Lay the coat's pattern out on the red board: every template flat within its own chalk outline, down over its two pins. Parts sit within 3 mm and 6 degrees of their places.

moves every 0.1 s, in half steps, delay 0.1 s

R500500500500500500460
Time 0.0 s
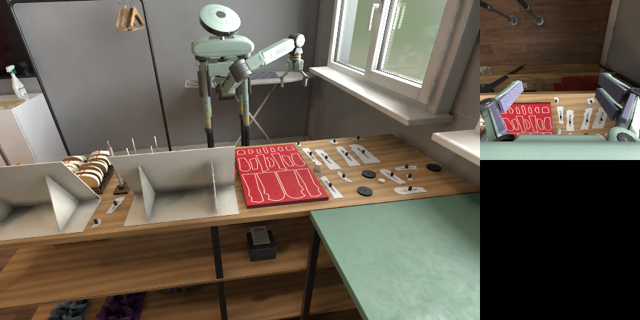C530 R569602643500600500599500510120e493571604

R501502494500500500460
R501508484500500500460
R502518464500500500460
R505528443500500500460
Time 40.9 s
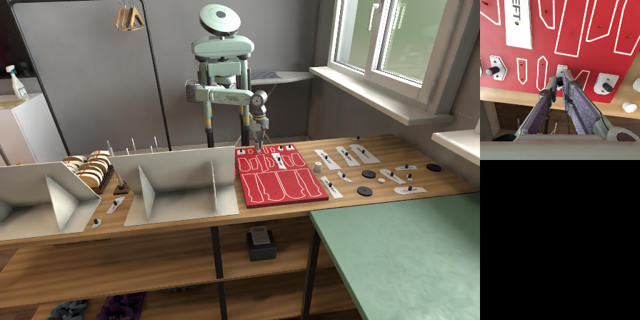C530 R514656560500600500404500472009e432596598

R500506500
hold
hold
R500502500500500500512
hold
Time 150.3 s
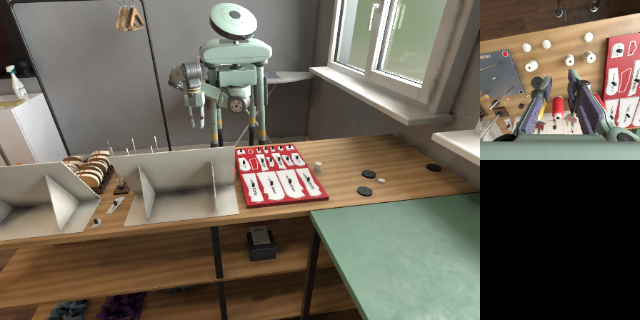C530 R438618548500600500600500497028e403584627

B503451501
B503451501
B502450500
B502451501
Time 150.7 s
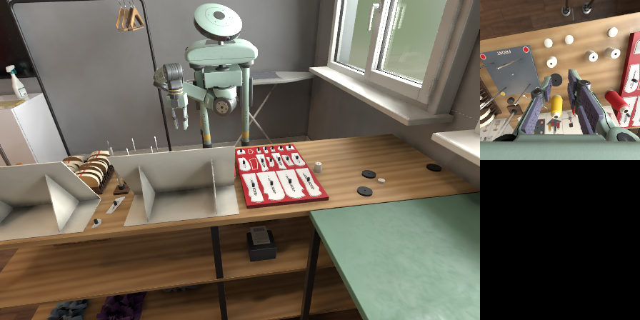C530 R418618545500600500600500498028e383584624

B503451501
B503452501
B503451500
B502451500
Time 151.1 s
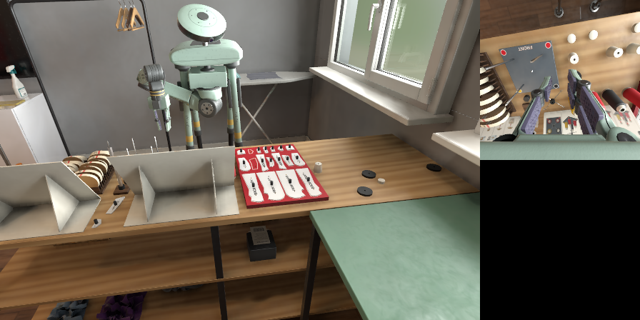C530 R399618542500600500600500498028e363584621

B503451501
B503453501
B503453501
B502454500
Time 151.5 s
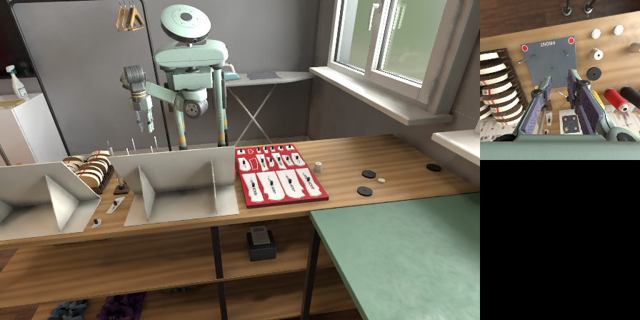C530 R379618539500600500600500498028e343584617

B502455501
B502456501
B503457501
B503457500
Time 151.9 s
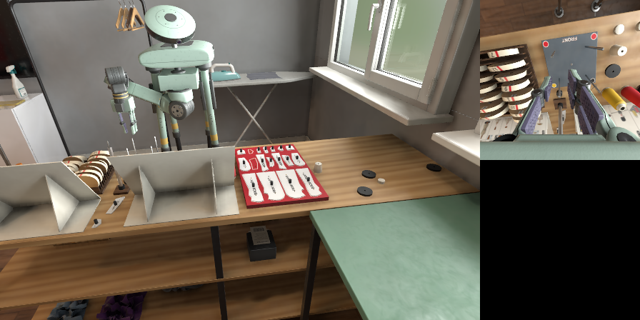C530 R360618536500600500600500498028e325584615

B502458500
B502459501
B502461501
B502463500
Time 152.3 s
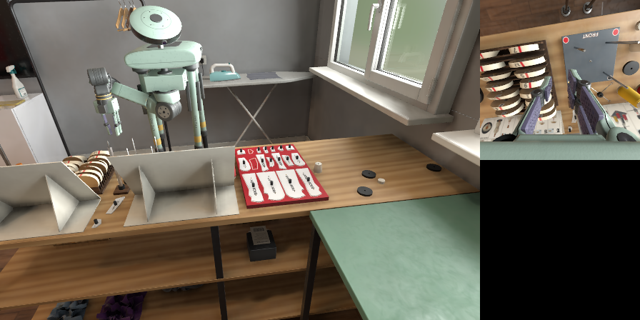C530 R343618533500600500600500498028e308584612

B502464500
B502465501
B502467501
B502468500
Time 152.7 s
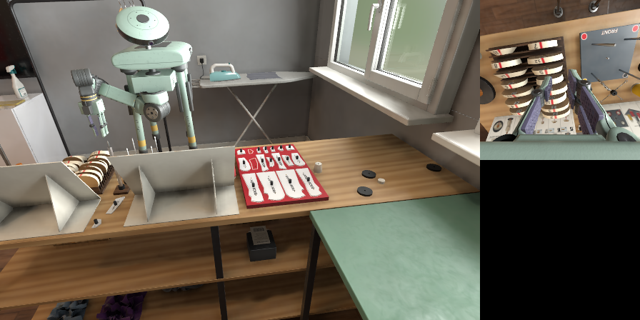C530 R328618531500600500600500498028e293584609

B502469500
B501471500
B501473501
B501475501
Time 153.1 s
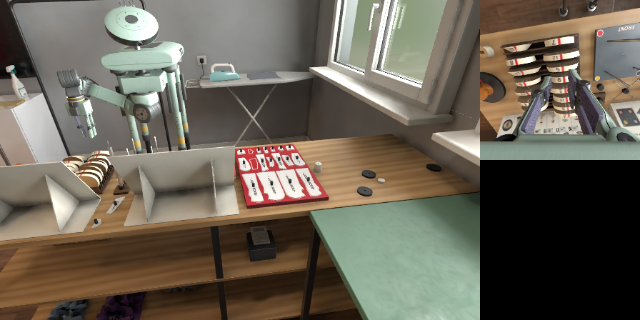C530 R316618528500600500600500499028e280584607

B502477500
B501479500
B501481500
B501484500
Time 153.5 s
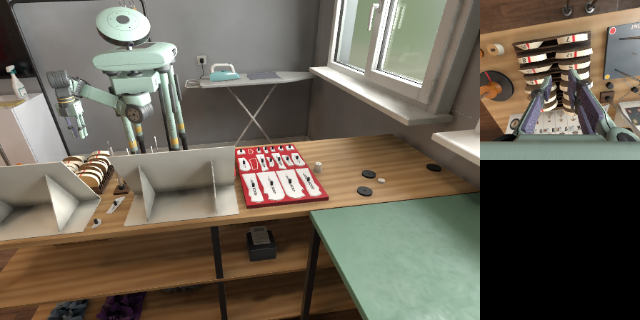C530 R307618527500600500600500499028e271584605

B501486500
B501487501
B501489501
B500491500
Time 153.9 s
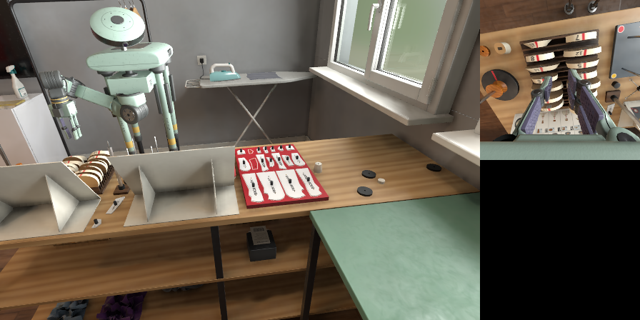C530 R300618526500600500600500499028e265584604

B500494500
B500496500
hold
hold
